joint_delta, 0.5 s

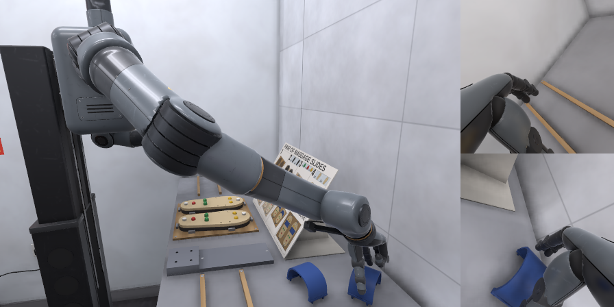R joints 28 57 -56 73 61 -21 -13, 617 -399 56, 13 -20 -97, 84 54 0, 96, tips 17 -13 122, 29 104 124, 6 107 125, -13 40 67. L joints -28 30 -10 127 -13 -86 79, 359 401 159, -1 0 -100, -47 -88 0, 96, tips 16 13 122, 29 -106 123, 6 -107 125, -13 -40 67. Torso joints 817. Base. Camera 174 -812 479, 26 94 -23, 96 -27 -3

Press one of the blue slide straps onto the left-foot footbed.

R506472488457517519473499t500500501i500502500m500499499r500500499 Lt500500500i501499500m500500500r500500500 B500500500
